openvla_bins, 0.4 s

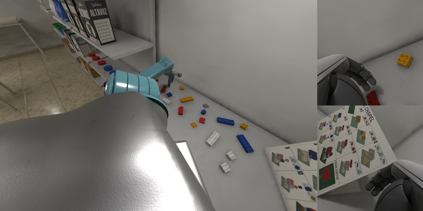R 449 446 69, 0 66 75, 88 -36 32, 51, tips 15 14 124, 21 80 125, 4 79 125. L 87 -169 801, -1 67 74, -29 71 -64, 44, tips 15 -17 124, 24 -77 126, 6 -77 125. Base. Head 78 49. Camera 584, 0 -66 -75

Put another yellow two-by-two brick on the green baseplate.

128 128 128 128 128 128 136 128 128 128 128 128 128 128 128 128 191 111 148 129 94 88 118 128 128 128 128 128 128 128 128 128 128 128 128 128 128
